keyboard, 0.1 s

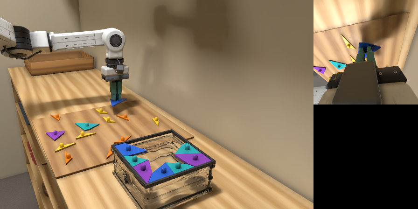R -155 370 1021, 0 100 0, 86 0 52, 11. Base. Camera 440, 1 37 93, 100 -2 0

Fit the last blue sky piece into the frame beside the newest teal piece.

> d9 r9 s17 e7 x11
